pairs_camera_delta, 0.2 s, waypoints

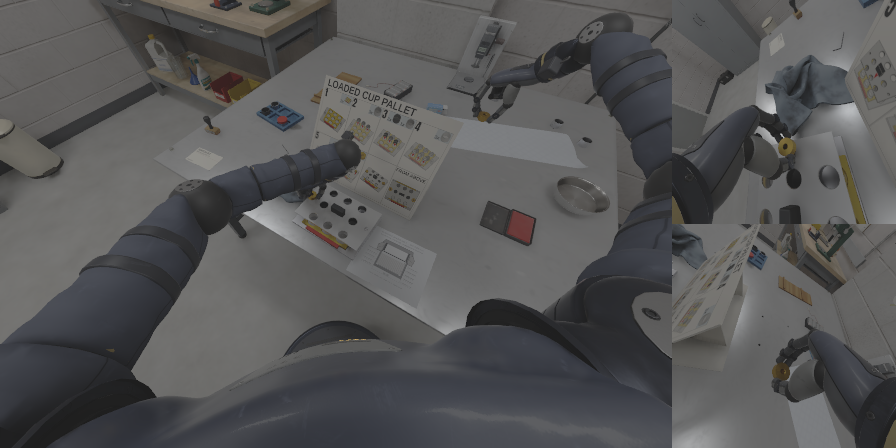R 407 -300 614, 0 51 86, -60 -69 41, 23, tips 15 28 124, 23 65 125, 7 67 125, -10 42 56, -22 41 51. L -74 -93 703, 0 51 86, 96 24 -15, 24, tips 14 -28 124, 23 -67 125, 6 -67 125, -10 -40 64, -21 -39 58. Base. Camera 1356, 0 -51 -86

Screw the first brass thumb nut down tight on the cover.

R: position x=-1 y=+0 z=-1 grip=-15 thumb thumb_x=+0 thumb_y=+11 thumb_z=-2 index index_x=-1 index_y=-5 index_z=-2 middle middle_x=+0 middle_y=-5 middle_z=-2 ring ring_x=+0 ring_y=-1 ring_z=+0 little little_x=+1 little_y=-1 little_z=+1 | L: position x=-1 y=-1 z=-1 rotation rx=+0.0 ry=+7.7 rz=+12.9 grip=-16 thumb thumb_x=+2 thumb_y=-11 thumb_z=-3 index index_x=-1 index_y=+6 index_z=-1 middle middle_x=+0 middle_y=+6 middle_z=-2 ring ring_x=+0 ring_y=+0 ring_z=-3 little little_x=+1 little_y=+0 little_z=-2 | base forward=+0 left=+0 turn_left=+0.0
